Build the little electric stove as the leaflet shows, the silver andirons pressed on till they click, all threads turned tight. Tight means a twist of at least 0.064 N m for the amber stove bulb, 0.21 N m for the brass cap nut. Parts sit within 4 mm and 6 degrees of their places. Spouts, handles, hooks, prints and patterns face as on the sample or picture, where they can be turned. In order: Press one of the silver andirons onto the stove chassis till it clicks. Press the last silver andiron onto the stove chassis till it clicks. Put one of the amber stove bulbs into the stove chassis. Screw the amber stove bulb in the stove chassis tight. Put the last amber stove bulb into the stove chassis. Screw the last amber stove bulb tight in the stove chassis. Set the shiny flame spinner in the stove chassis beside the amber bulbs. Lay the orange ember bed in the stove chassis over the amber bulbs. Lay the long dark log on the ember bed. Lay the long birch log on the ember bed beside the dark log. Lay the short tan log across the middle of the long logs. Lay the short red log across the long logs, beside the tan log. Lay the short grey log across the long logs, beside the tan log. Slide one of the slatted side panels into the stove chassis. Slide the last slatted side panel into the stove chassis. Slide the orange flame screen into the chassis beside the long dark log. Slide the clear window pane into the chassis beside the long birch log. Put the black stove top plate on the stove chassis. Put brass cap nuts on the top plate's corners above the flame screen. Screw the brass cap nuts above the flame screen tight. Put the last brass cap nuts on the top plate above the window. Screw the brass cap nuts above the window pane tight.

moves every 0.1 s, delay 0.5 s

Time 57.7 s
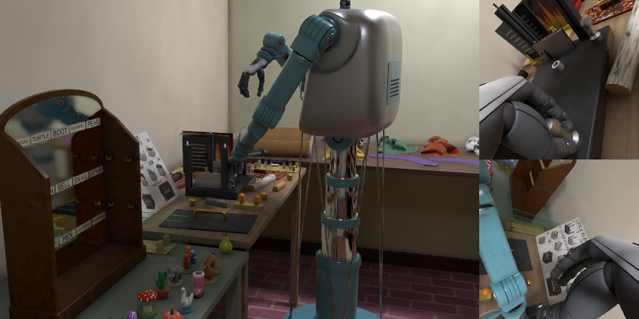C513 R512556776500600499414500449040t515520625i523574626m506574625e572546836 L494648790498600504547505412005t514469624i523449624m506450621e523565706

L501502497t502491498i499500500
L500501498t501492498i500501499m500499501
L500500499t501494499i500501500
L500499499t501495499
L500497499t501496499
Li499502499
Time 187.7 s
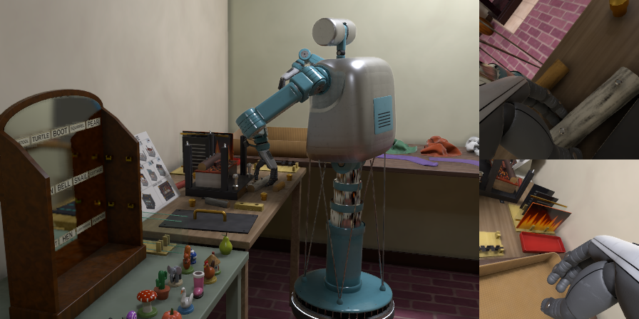C513 R563576981500600500407500463018t515530624i524563625m506563625e643556966 L524658832468593516417464544043t515482624i524424625m506424625e510584772

Li500505500m500505500
Lt500498500i500501500m500501500
Lt500491498i499503499m500503498
Lt501483496i499506498m500506497
Lt501482496i499508498m500508497
Lt501482496i499510498m500509497
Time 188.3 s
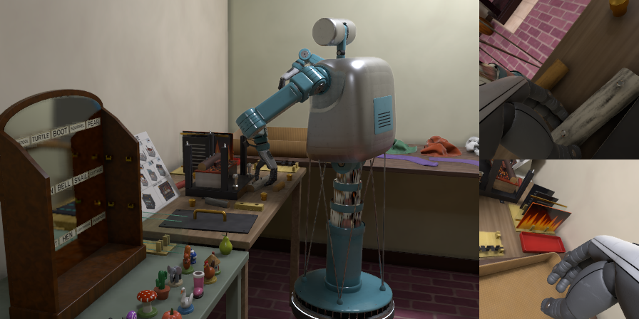C513 R563576981500600500407500463018t515530624i524563625m506563625e643556966 L524658832468593516417464544034t515479624i524430625m506430626e510584772

hold
hold
hold
L500491500
L500480500
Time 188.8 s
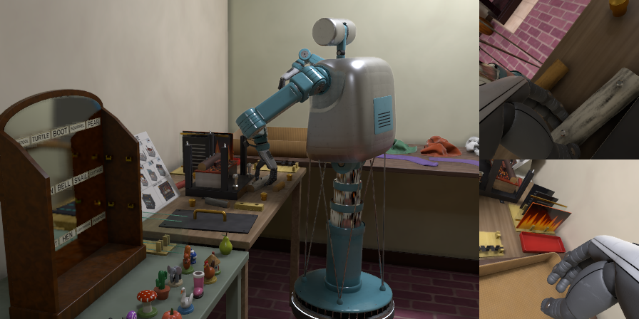C513 R563576981500600500407500463018t515530624i524563625m506563625e643556966 L524658832468593516417464544030t515476624i524431625m507431625e510584772

L499467500
L498457500
L497450499
L495448497500499500500e490475495
L492448496500498500500
L488449494500498500500
L481453491500497500500
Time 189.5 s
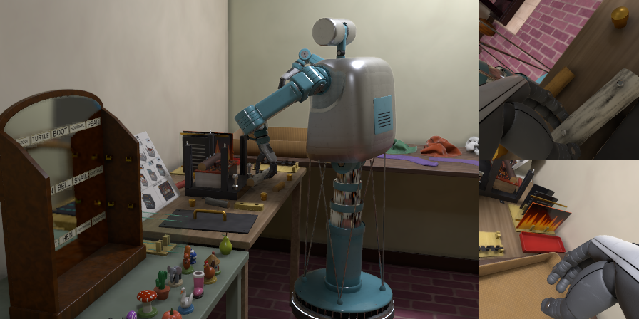C513 R563576981500600500407500463018t515530624i524563625m506563625e643556966 L524648832468593516417464544030t515476624i524431625m507431625e508581771

L474457487500496500500
L468462483500496500500
L465465481500495500500
L463468481500495500500
L460473483499495500500
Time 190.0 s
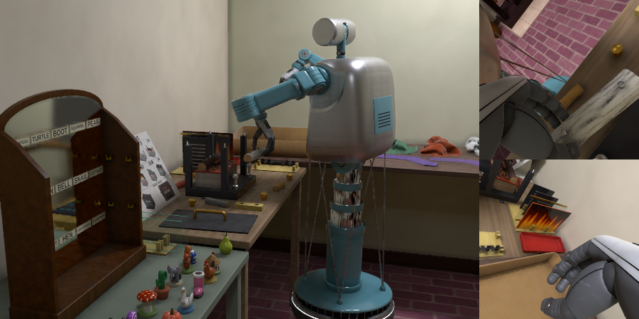C513 R563576981500600500407500463018t515530624i524563625m506563625e643556966 L520621829467593516417464541030t515476624i524431625m507431625e504569768

L457490490499494500500
L456509498500494500500
L463527503500495500500
L473539505500496501500t502482496
L484543504
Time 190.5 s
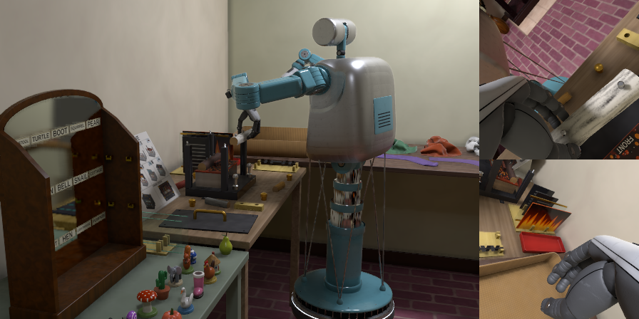C513 R563576981500600500407500463018t515530624i524563625m506563625e643556966 L502602820467593513413464534030t515476624i524431625m507431625e506557758

L492541502499499501500
L498532501
L500522500
L500514500
L500509500
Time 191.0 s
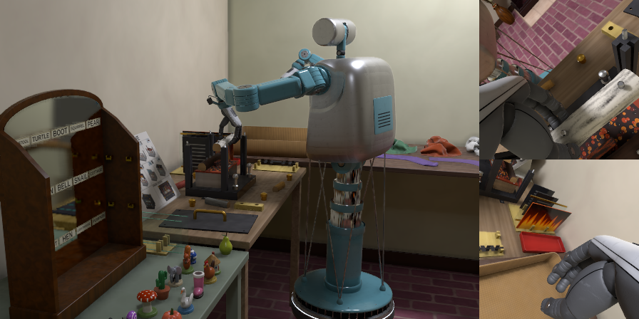C513 R563576981500600500407500463018t515530624i524563625m506563625e643556966 L484612819466594510410465526030t515476624i524431625m507431625e505559760

L501505501
hold
hold
L500499500
hold
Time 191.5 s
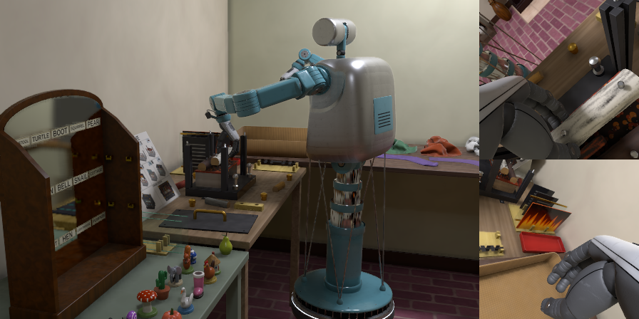C513 R563576981500600500407500463018t515530624i524563625m506563625e643556966 L483625820466594509410465526030t515476624i524431626m507431625e505564762

L500501499
L501505499499499500500
L502508500
L502508500
L501507500
L500506500
L500506500
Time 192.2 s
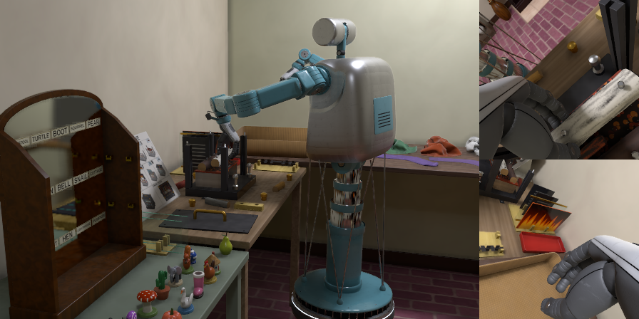C513 R563576981500600500407500463018t515530624i524563625m506563625e643556966 L483626820466593509410464526030t515476624i524431626m507431625e505564762

L500506500t503482495
L500504500
hold
hold
L500500500t502487497i499507498m499507498
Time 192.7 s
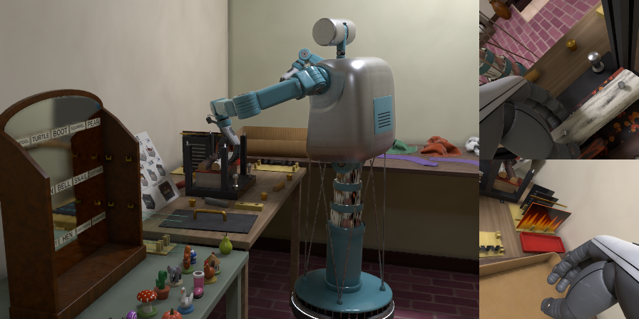C513 R563576981500600500407500463018t515530624i524563625m506563625e643556966 L483630820466594508410465526030t515476624i524431626m507431625e505566763

Lt501496499i500502499m500502499
Lt500501500i500499500m500499500
Lt500501500i500499500m500499500
Lt500501500i500498500m500498500
Lt500502500i500498500m500498500
Lt500504500i500495500m500495500
Lm500496500
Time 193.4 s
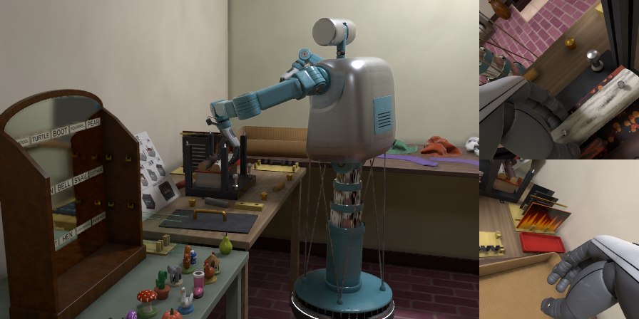C513 R563576981500600500407500463018t515530624i524563625m506563625e643556966 L483632820466594508410465526031t516477624i524431625m507431625e506566763

Lt500502500
hold
L500499500t500502500i499498500m500498500
L500492500t500504500i499496500m499496500
L502485500i500497500
L515486500499501497500e499492497
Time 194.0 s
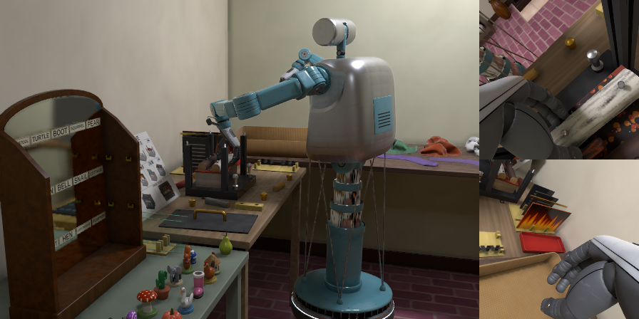C513 R563576981500600500407500463018t515530624i524563625m506563625e643556966 L483632820466594508410465526041t515481624i524425625m507425625e506566763

L530492499498503494500t500497500i500503500m500503500
L541503499497504492500t500495500i500502500m500502500
L546513499497504491500t500490499i500504499m500504499
L547519499497503490500t500498500i500501500m500501500
L547521498497503490500t500493499i500505499m500504499
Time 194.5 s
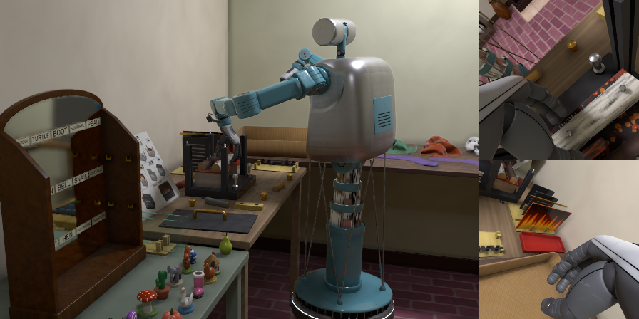C513 R563576981500600500407500463018t515530624i524563625m506563625e643556966 L484628820466594508410465526049t515485624i524421625m506421625e505565762

L547521498498504491500t500503500i500500501m500500501
L547520498498504491500
L547520499497503492500
L547519501497503493500
L546519501498502493500
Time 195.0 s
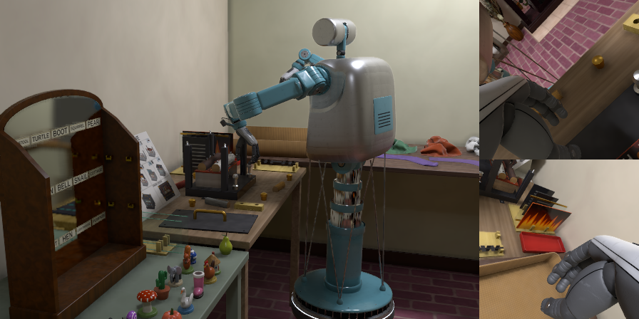C513 R563576981500600500407500463018t515530624i524563625m506563625e643556966 L507632819481598505408480533039t515479624i524425625m506424625e506566761

L541519502498502494500
L527519501499502496500
L512517501499501498500
L503511500
hold
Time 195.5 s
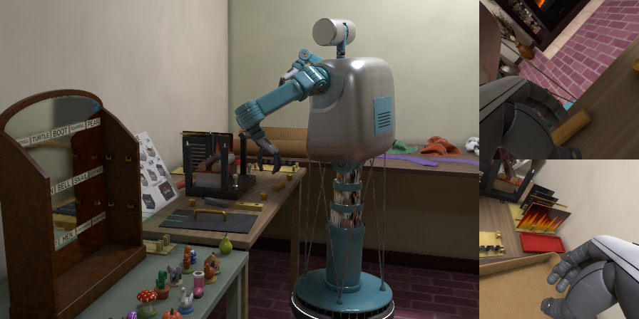C513 R563576981500600500407500463018t515530624i524563625m506563625e643556966 L532643819495600501408494539041t515481624i524425626m506424626e508575764

hold
hold
L500505500
L500511500t500498500i500505499m500504499
L500515500t500496500m500505499
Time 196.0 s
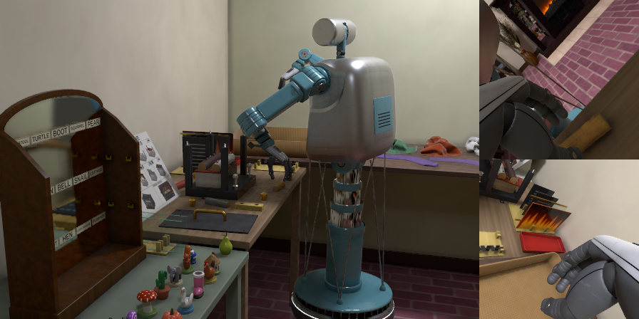C513 R563576981500600500407500463018t515530624i524563625m506563625e643556966 L542651819500600499409500541041t515481624i524425626m506424626e511582767

L500516500501500500500t500499500i500502499m500501499
L500515500t500495500i500502500m500502500
L500512499t500501500i500499500m500499500
L500507500t500497500i500502500m500502500
L500502500t500500501i500501500
Lt500497500
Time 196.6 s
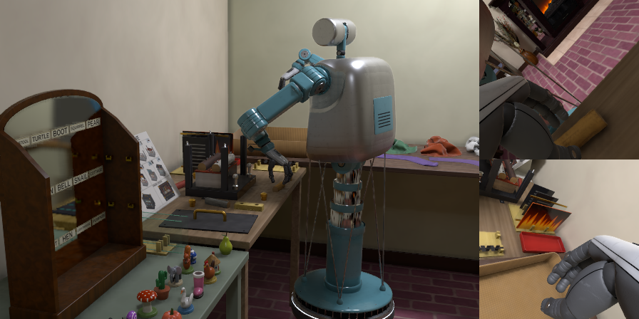C513 R563576981500600500407500463018t515530624i524563625m506563625e643556966 L542655819500600499409500541035t515479624i524429625m506428625e511584768

Lt500499500
Lt500495500i500504501m500504501
Li500504500
Lt500496500i500505500m500504500
Lt500496500i500506500m500506500
Lt499500500i500503500
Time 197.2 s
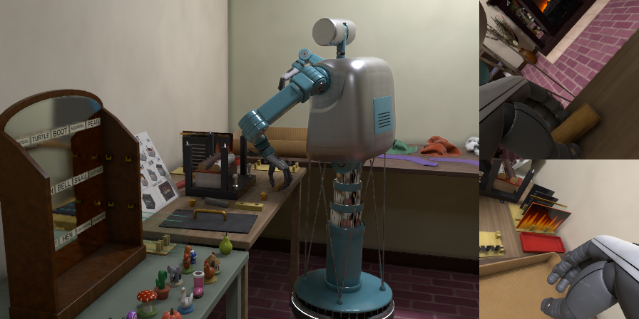C513 R563576981500600500407500463018t515530624i524563625m506563625e643556966 L542659819500600500409500541031t515476624i524430625m506429625e512586768

Lt500499500i500501500m500501500
Lt500493498i499502499m500501498
Lt501487497i499504499m500503498
Lt501485496i499506498m500505498
Lt501487496m500506498
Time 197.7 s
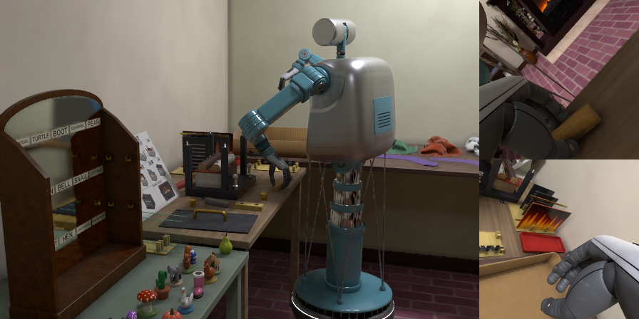C513 R563576981500600500407500463018t515530624i524563625m506563625e643556966 L542659819500600500409500541022t515472625i524435626m506435626e512586768

Li499508498m500507498
hold
Lt501487497
hold
hold
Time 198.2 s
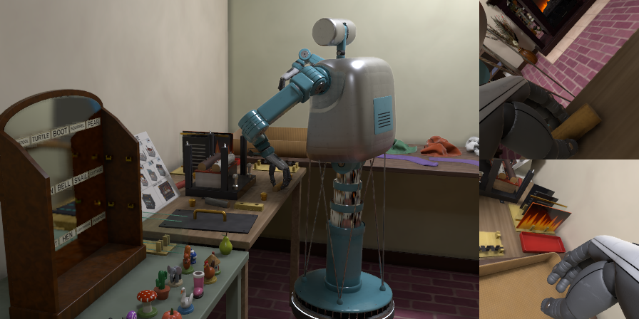C513 R563576981500600500407500463018t515530624i524563625m506563625e643556966 L542659819500600500409500541020t515471624i524435626m506435625e512586768

L500492500
L498482500500499500500
L491471498500494500500
L483465495500488500500
L472471492500480500500
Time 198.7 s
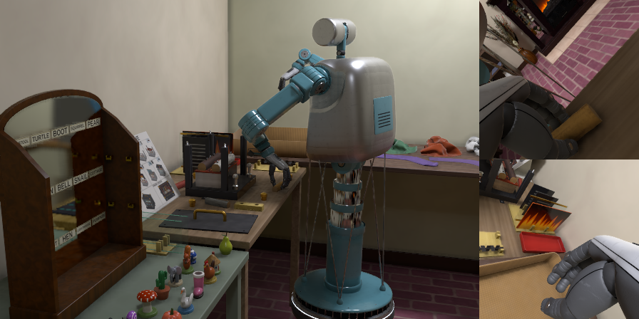C513 R563576981500600500407500463018t515530624i524563625m506563625e643556966 L542659819500600500409500541020t515471624i524436626m506435625e512586768

L465483490500475499500
L462492490500473499500
L462495492500473500500
L464491497500472500500
L466486502500472500500
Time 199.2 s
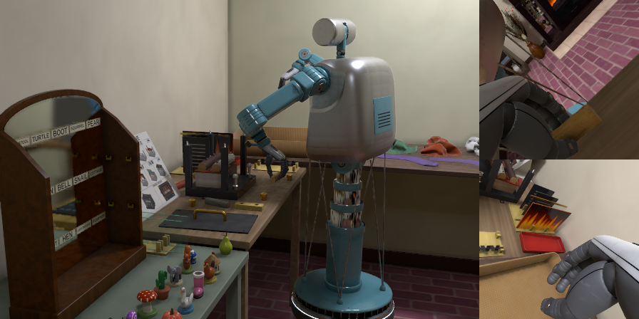C513 R563576981500600500407500463018t515530624i524563625m506563625e643556966 L537647818500600500405499530020t515471624i524436626m507435625e511579764

L469478508500473500500
L470472514500473501500
L472466518500473501500
L473465520500473500500
L469467517500473500500
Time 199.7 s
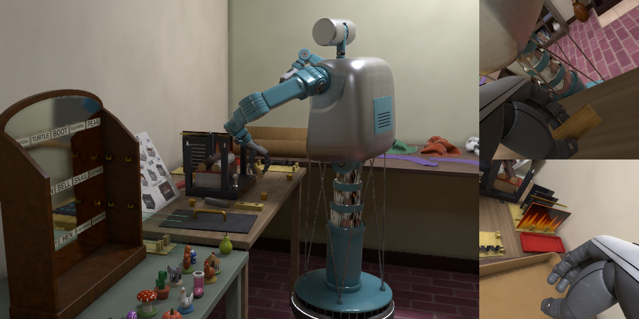C513 R563576981500600500407500463018t515530624i524563625m506563625e643556966 L518642814500600500402501481020t515471624i524436626m507435625e512566753

L465472512500472500500t502486496i499507498
L459479504500472500500
L456485498500473500500
L454491494501474500500
L457497492500476501500
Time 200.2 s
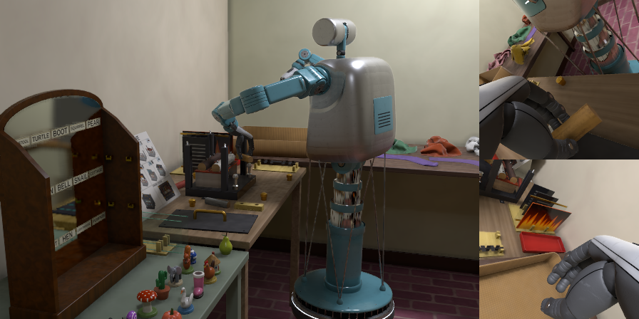C513 R563576981500600500407500463018t515530624i524563625m506563625e643556966 L503626822500600500423500437020t515471624i524436626m507435625e512559749

L470506493500484501500
L485512497500492501500e498499502
L495510499e499499501
hold
L501501500500500500500
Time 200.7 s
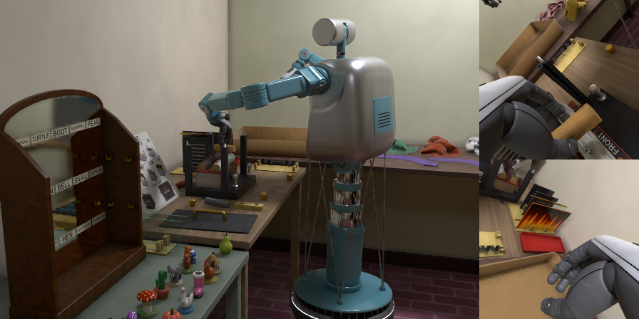C513 R563576981500600500407500463018t515530624i524563625m506563625e643556966 L480617822501600500462500408020t515471624i524436626m507435625e513556748

hold
hold
L500503500500499500500
L501505499
L501506499
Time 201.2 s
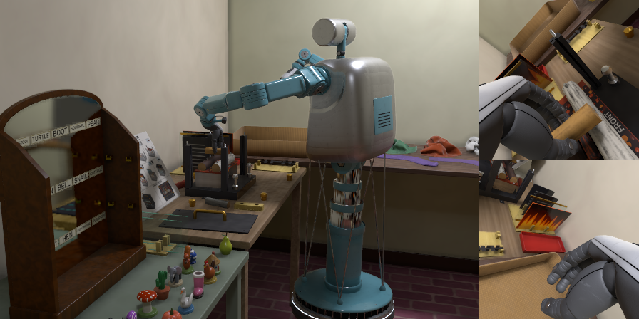C513 R563576981500600500407500463018t515530624i524563625m506563625e643556966 L474620821500600500472500404020t515471624i524436626m507435625e512556749

L500506500
L500507501
L500507500
L500506500
L500505500
L500504500
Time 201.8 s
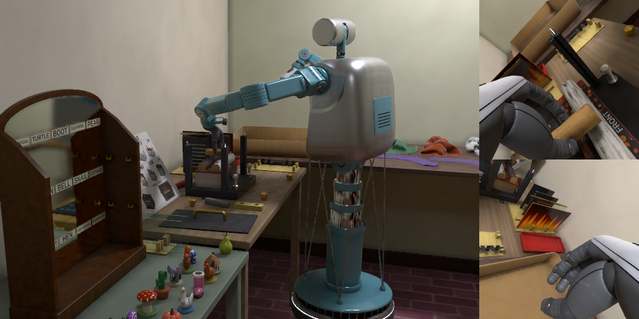C513 R563576981500600500407500463018t515530624i524563625m506563625e643556966 L475622821500600500473500404020t515471624i524436626m507435625e512556749

hold
hold
hold
Le499497501
Le498493501
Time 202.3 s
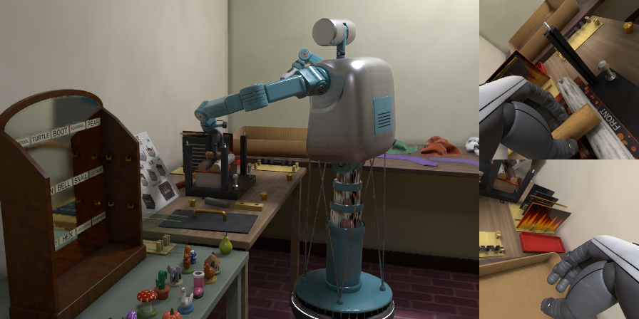C513 R563576981500600500407500463018t515530624i524563625m506563625e643556966 L475625821500600500473500404020t515471624i524436626m507435625e512557750

hold
Le498493501
hold
Le498492501
hold
Le498492501
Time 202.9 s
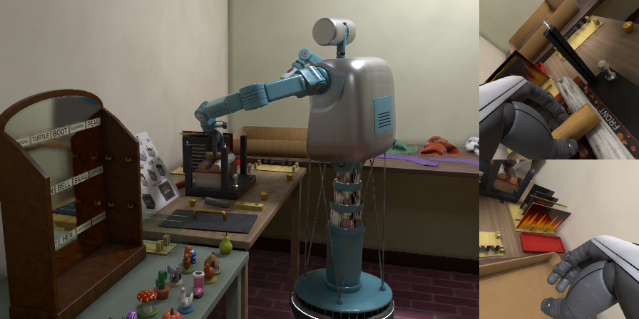C513 R563576981500600500407500463018t515530624i524563625m506563625e643556966 L475626821500600500473500404020t516471624i524436626m507435625e512556750

hold
hold
hold
Lt502491498i500505499m499504499
Lt500497500i500501500m500501500
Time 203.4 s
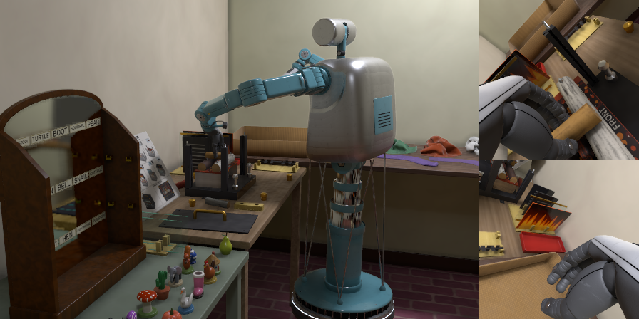C513 R563576981500600500407500463018t515530624i524563625m506563625e643556966 L475626821500600500473500404020t516471624i524436626m507436625e511553750

Lt500501500i500499500m500499500
Lt500501500i500499500m500499500
Lt500502500i500498500m500498500
Lt500502500i500497500m500497500
Lt500505500i500495500m500495500
Lt500503500m500497500
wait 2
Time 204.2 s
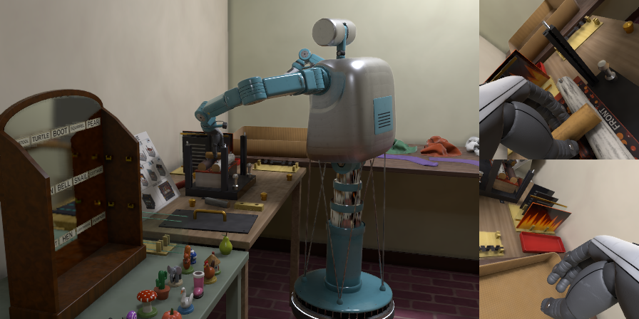C513 R563576981500600500407500463018t515530624i524563625m506563625e643556966 L475626821500600500473500404023t515473625i524435626m506434626e510551751

L500498500t500502500i500499500m500498500
L500490500t500504500i500496500m500496500
L496483501500498500500
L483481505499491501500
L468485509498483502500
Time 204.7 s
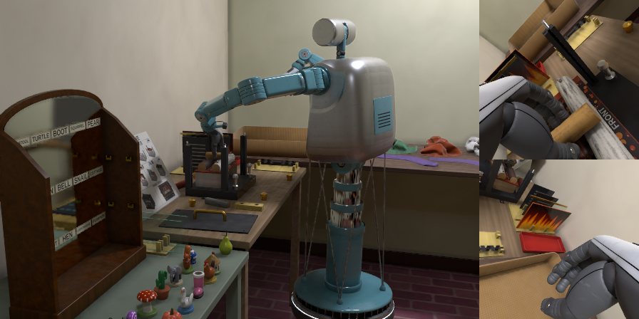C513 R563576981500600500407500463018t515530624i524563625m506563625e643556966 L475626821500600500473500404032t515477625i524429626m506430626e510551751

L456494513498477502500t500502500m500499500
L452503514497474502500
L450512513497472503500
L452519511497472504500
L456528507497472503500e487506528
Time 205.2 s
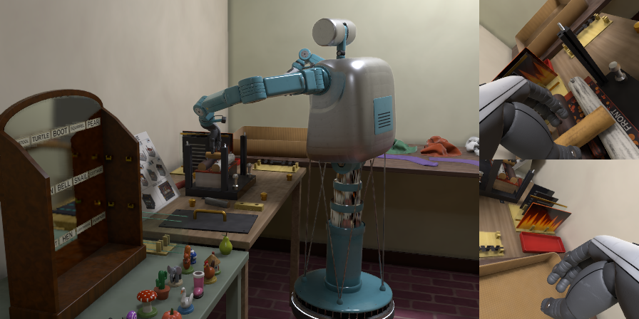C513 R563576981500600500407500463018t515530624i524563625m506563625e643556966 L470619822499600499482499402039t515480625i524425626m506426626e510550750

L462532503496472503500
L470531499496472502500
L479528495496472502500
L487524492495472501500
L492522492495472501500
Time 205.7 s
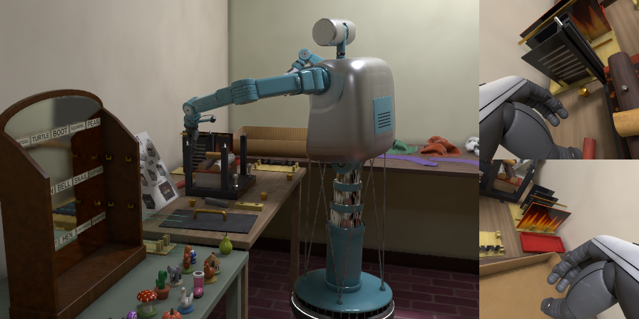C513 R563576981500600500407500463018t515530624i524563625m506563625e643556966 L445624828497600493529494404042t515482625i524425626m506425626e503553761

L495524491496473501500
L497527492497476501500
L499526495498484500500
L499521498499493500500
L500512499e499505507
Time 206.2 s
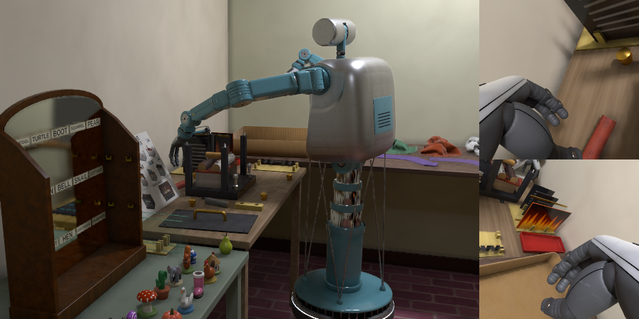C513 R563576981500600500407500463018t515530624i524563625m506563625e643556966 L433638825501599484571488431042t515482625i524425626m506425626e499556773

Le499500503
L500500500
hold
hold
hold
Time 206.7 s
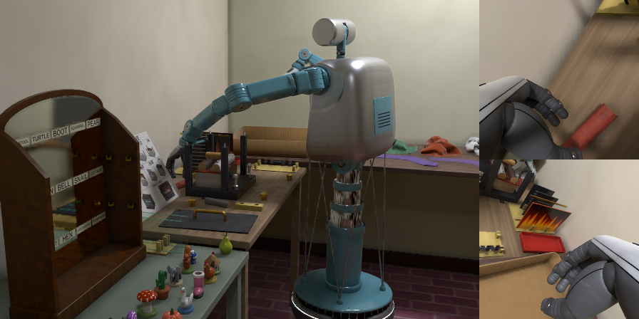C513 R563576981500600500407500463018t515530624i524563625m506563625e643556966 L432650823506598481588486454042t515482625i524425626m506425626e498561780

L500505500
L500510500t500496500i500504500m500504500
L500515500t500496499i499503499m500502499
L499516500t501491499i499505499m500504499
L500515500t500499500i500502500m500501500
L500512500t500496499i500503499m500503499
L500507501t499501500i501500500m500501500
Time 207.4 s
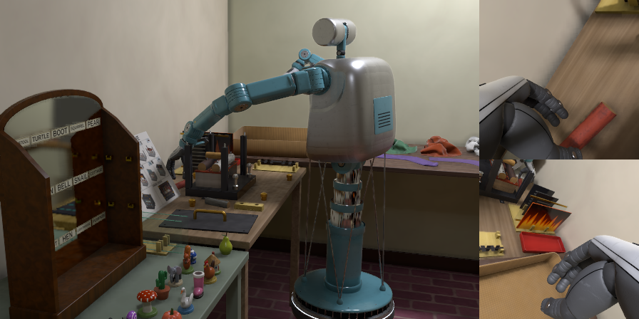C513 R563576981500600500407500463018t515530624i524563625m506563625e643556966 L433651823506598481588486454042t515482625i524425626m506425626e497561781

Li500499500
Lt500502501
Lt500499500i500502500m500502500
Lt500496500i500504500m500504500
Lt500495500i500504500m500504500
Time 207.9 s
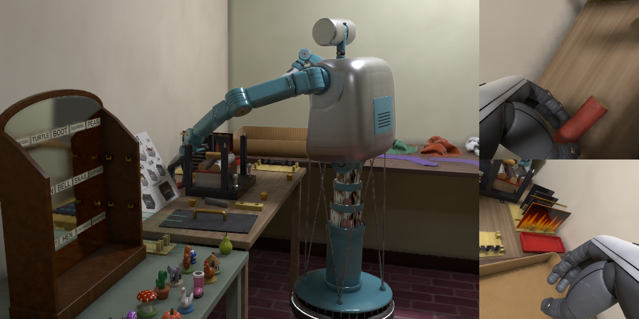C513 R563576981500600500407500463018t515530624i524563625m506563625e643556966 L433659823506598481588486454031t515476624i524430625m506429625e498566785

Li500504500m500504500
Lt500496500i500504500m500504500
Lt500501500i500499500m500505500
Lt500497500i500501500m500501500
Lt501492498i499503499m500502499
Lt501486497i499506499m500503498
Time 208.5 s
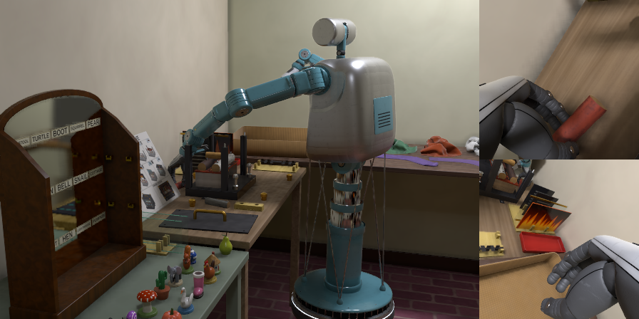C513 R563576981500600500407500463018t515530624i524563625m506563625e643556966 L432659823506598481588486454025t515473624i524433625m506433625e498566785

Lt501487496m500505497
Lt501487496i499507498m500506497
Lm499507498
hold
hold
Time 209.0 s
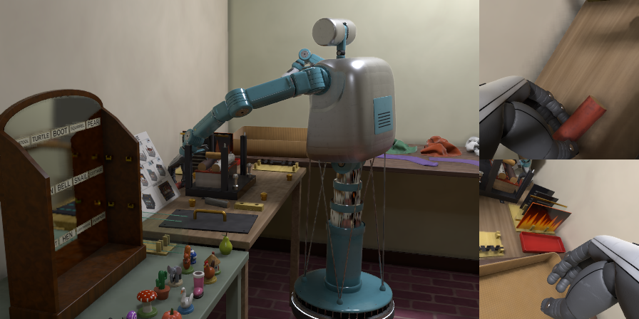C513 R563576981500600500407500463018t515530624i524563625m506563625e643556966 L432659823506598481588486454022t515472625i524435625m506435626e498566785

L500491500
L501481501500501500500
L507466504500506500500
L514456509500511500500e500472474
L520451512500515500500e502470473
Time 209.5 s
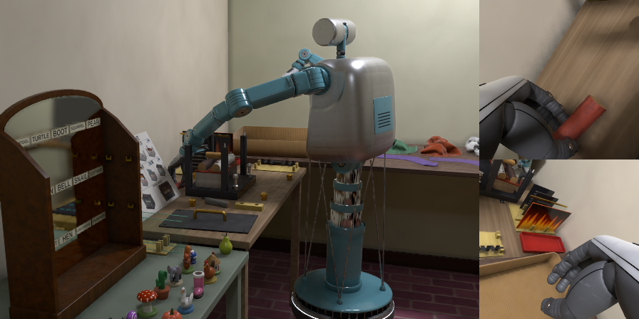C513 R563576981500600500407500463018t515530624i524563625m506563625e643556966 L432659823506598481588486454020t515471624i524435625m506436625e498566785

L525452514500516500500e505474473
L530455514500515499500e506477476
L533457514499513499500e508482477
L538461515499511499500e508487480
L542465514500509499500e508490482
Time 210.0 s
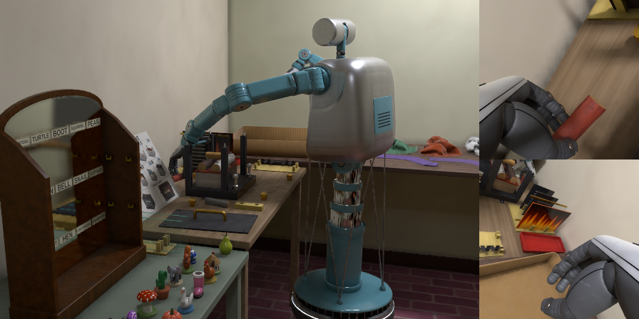C513 R563576981500600500407500463018t515530624i524563625m506563625e643556966 L435647825504598481584487448020t515471624i523435625m506436625e498558777

L547472513500510499500
L550480513500512500500
L552492511500513500500
L548501509500513499500
L533511506500510499500
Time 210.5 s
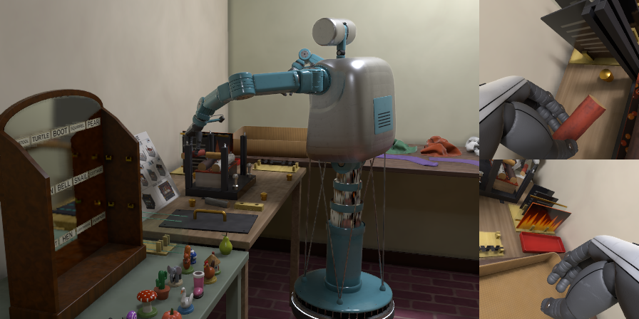C513 R563576981500600500407500463018t515530624i524563625m506563625e643556966 L451624832499598480569486429020t515471624i523435625m506436625e501548765

L516516503500505499500
L505513501500502499500
L501505500
Lt500487497
hold
